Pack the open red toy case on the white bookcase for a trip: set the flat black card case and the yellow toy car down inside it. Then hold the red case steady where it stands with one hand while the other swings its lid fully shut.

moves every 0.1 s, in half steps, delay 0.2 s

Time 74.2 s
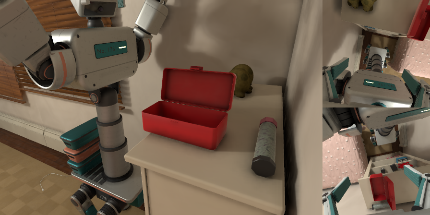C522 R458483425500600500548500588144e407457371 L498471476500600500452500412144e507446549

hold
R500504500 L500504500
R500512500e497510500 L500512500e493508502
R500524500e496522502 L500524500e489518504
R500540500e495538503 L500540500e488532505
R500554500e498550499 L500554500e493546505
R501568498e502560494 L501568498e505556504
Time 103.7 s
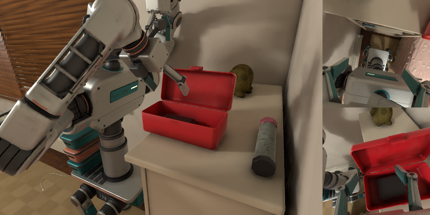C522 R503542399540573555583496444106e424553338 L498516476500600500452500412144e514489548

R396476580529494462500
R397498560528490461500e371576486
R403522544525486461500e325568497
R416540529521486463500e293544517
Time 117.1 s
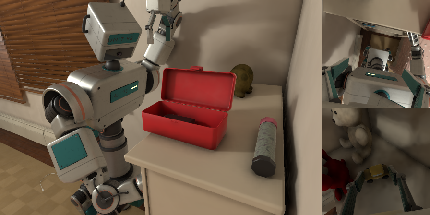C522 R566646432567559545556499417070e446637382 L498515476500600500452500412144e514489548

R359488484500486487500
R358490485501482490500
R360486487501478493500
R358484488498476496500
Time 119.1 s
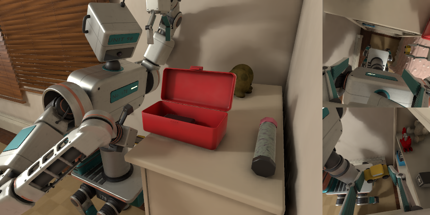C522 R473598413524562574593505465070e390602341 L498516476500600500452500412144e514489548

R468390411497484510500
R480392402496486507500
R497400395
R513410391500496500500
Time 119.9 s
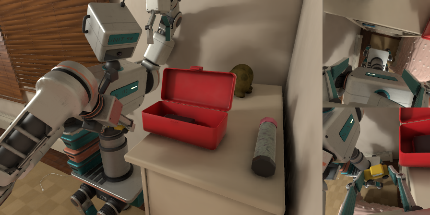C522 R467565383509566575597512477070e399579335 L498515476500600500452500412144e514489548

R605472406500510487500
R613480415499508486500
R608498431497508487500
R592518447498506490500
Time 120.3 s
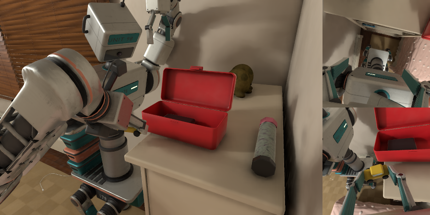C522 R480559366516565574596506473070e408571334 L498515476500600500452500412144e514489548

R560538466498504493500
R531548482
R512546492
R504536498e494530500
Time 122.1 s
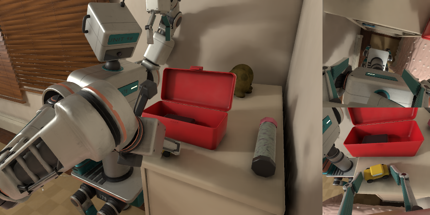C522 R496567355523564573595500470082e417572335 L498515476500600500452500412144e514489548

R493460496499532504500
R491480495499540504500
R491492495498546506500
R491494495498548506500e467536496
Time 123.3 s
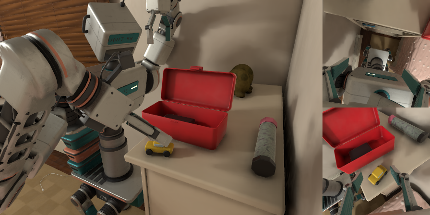C522 R494556354555570545560505420081e407576334 L498515476500600500452500412144e514489548

R496496505497546510500
R496496505497548510500
R498498506495548509500e506484500
R498498506495548509500
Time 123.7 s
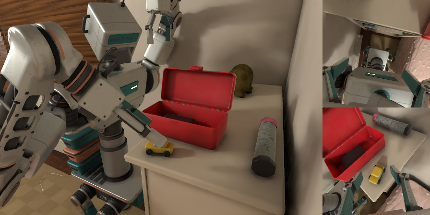C522 R493555355561574528536505407082e405575334 L498515476500600500452500412144e514489548

R499500507495546512500
R501500508495546512500
R501500511495546512500e514454502
R503502515495546512500e513444503
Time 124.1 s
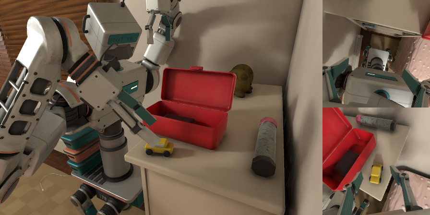C522 R493555356561578509510504401082e406572334 L498515476500600500452500412144e514489548

R503502515497544513500e513444503
R504504517498540512500e513440506
R505504512498530509500
R504504508499518504500
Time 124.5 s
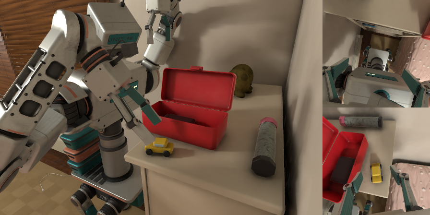C522 R493555358556583492483501401082e408563334 L498515476500600500452500412144e514489548

R500502503
hold
hold
hold
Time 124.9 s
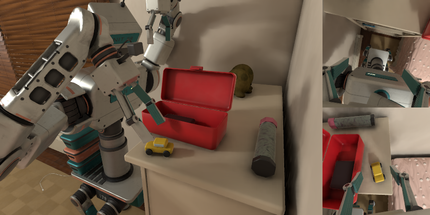C522 R494556360551585484470500405082e410558335 L498515476500600500452500412144e514489548

R508524496500494500481e488510498
R516546493502490501500e480522496
R518558491502488501500e480530496
R516552493e485534496
R511540496500494500500
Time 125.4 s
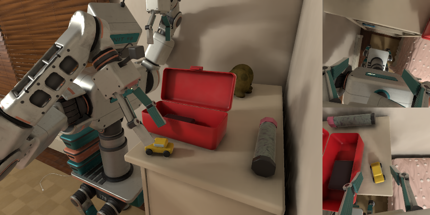C522 R495559359551585485472500404081e408559335 L498515476500600500452500412144e514489548

R507530498500496500500
R504518498
R501510498500498500500
hold
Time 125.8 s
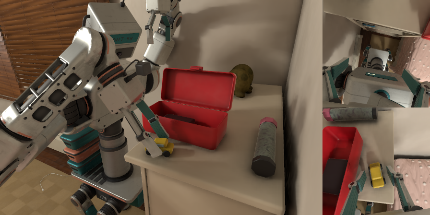C522 R497566358551585487476500403062e406564334 L498515476500600500452500412144e514489548

hold
hold
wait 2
R500498500500500500460
R500498500500500500460
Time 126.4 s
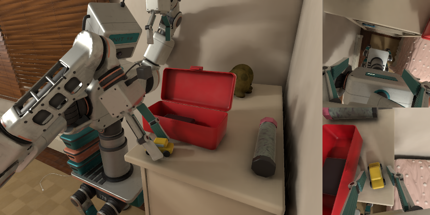C522 R497567358551585488477500403063e406565334 L498515476500600500452500412144e514489548

R500500500500500500460
R500500500500500500460
R500500500500500500490
R500500500500500500490
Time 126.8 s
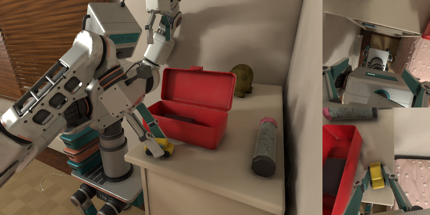C522 R497567358551585488477500403041e406565334 L498515476500600500452500412144e514489548

R500498500500500497490
R499492502498500493500
R496484502497500487500
R493476502496500483500
R494476500496500483500
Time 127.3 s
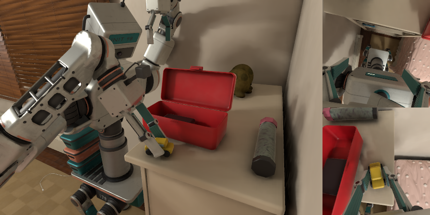C522 R497566358553584487477500403041e405565334 L498515476500600500452500412144e514489548

hold
R500492500
hold
hold
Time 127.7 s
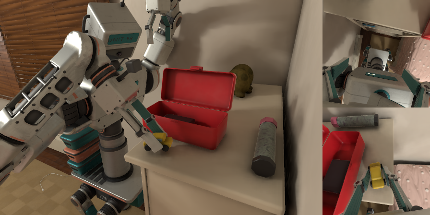C522 R496563358560579486477500403041e402566334 L498515476500600500452500412144e514489549

hold
R510470501
R522442502
R542414509502500501500
R563406519502500504500
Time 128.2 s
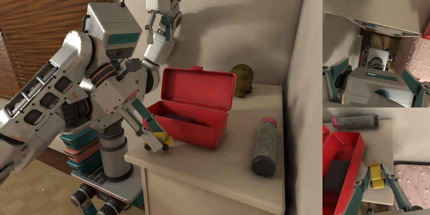C522 R496562358560579486477500403041e403566334 L498515476500600500452500412144e514489548

R584420534502500507500
R599442547501502508500e607418535
R607472559501502508500
R608494564501502508500e597446543
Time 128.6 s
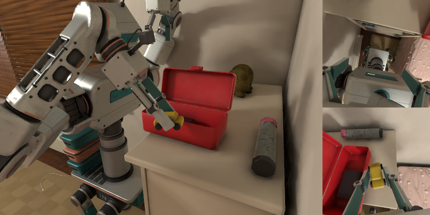C522 R505548360558580487477501403041e416554336 L498515476500600500452500412144e514489548

R601510564501502508500e587460542
R586516556
R557514538500500503500
R530508520
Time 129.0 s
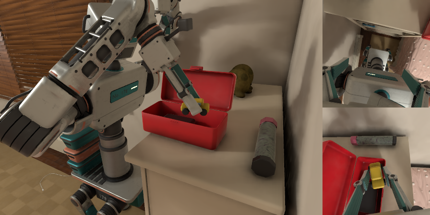C522 R521545369553584487476500403041e433544343 L498515476500600500452500412144e514489548

hold
hold
hold
hold
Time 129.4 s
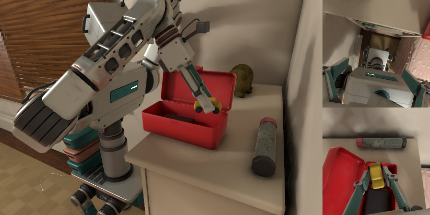C522 R530547375552585487476500403041e440542347 L498515476500600500452500412144e514489549

R500528500
R499554502
R499576502
R500578500
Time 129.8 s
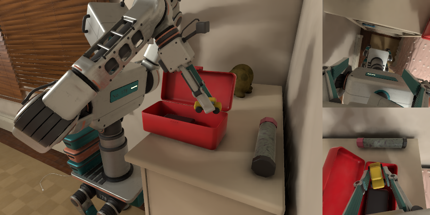C522 R530548375552585487476500403041e440543346 L498515476500600500452500412144e514489549

R500570500
R500556500
R499542502
R500530500502500501500
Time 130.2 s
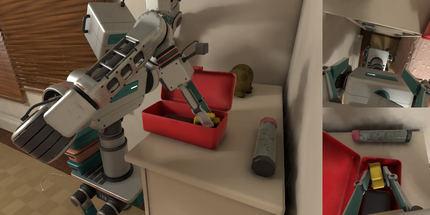C522 R530560375552585487476500403041e438551343 L498515476500600500452500412144e514489549

R500518500
hold
hold
hold
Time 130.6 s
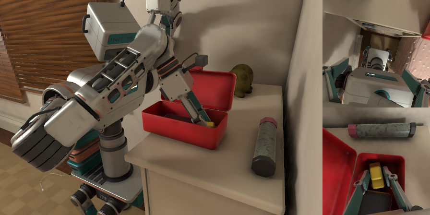C522 R530566375551585487476500403041e438555342 L498515476500600500452500412144e514489549

R500502500500500500510
R500502500500500500507
hold
hold
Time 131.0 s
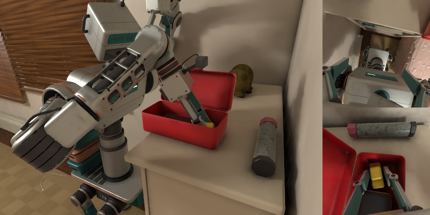C522 R530566375551585487476500403051e438555342 L498515476500600500452500412144e514489549

R500486500
R500464500
R500432500
R499402502
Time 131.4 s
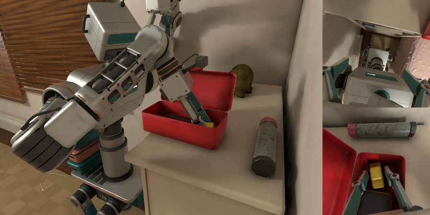C522 R530565375552585487476500403048e438555342 L498515476500600500452500412144e514489549

R499402502
R499434502
hold
R501492498
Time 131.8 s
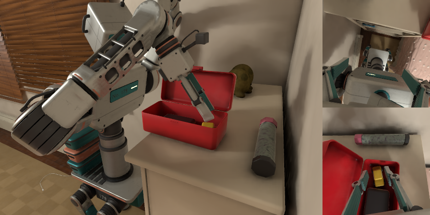C522 R530551375552585488476500403048e439546345 L498515476500600500452500412144e514489549

hold
hold
hold
hold
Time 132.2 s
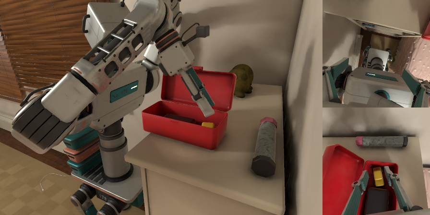C522 R530549375551585488476500403048e439543346 L498515476500600500452500412144e514489549

R464502514498506499500
R426500532500512497500
R393498546498518496500
R383500553498520496500
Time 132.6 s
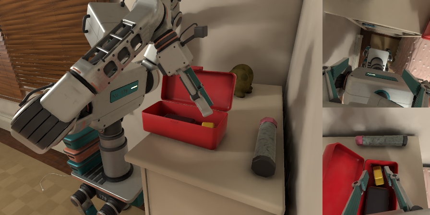C522 R527549376551585486475500403048e439543346 L498516476500600500452500412144e514489548

R384506557498520496500e450474492
R387510560500520497500e449462496
R388510562500520497500e453458503
R388508565500520497500e458450509
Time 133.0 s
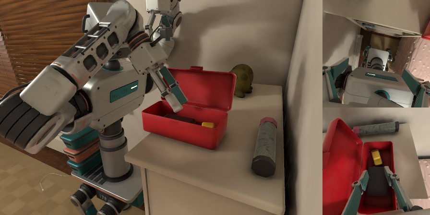C522 R509549385553582480464500407048e430541343 L498516476500600500452500412144e514489549

R392510566498520499500e469446516
R402510561498518499500
R431510544500514500500
R462506523
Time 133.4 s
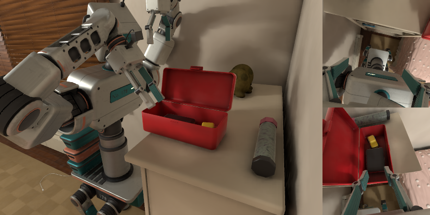C522 R491551395552581473454500411048e423533344 L498515476500600500452500412144e514489548

hold
hold
hold
hold
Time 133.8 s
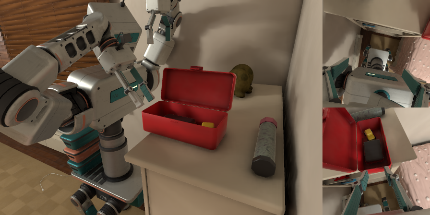C522 R485552400551581470450500413048e422529346 L498516476500600500452500412144e514489548

hold
R498518506498502499540 L513502456495500496460
R497536510498504499540e510504501 L529506412492498494460
R499554510498506496540e507506498 L545510378488498490460
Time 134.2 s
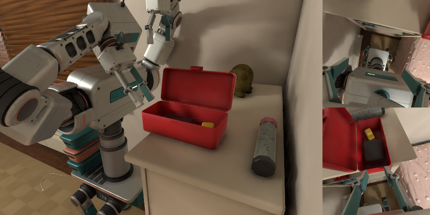C522 R485552400551581471450500413048e422529346 L498515476500600500452500412144e514489548

R505562504498506496540 L557514367482500487460
R515560494497504495540 L566516372472500490460
R526554488495502493540 L573518376465502494460
R535542480496500492540 L580522379459502502460
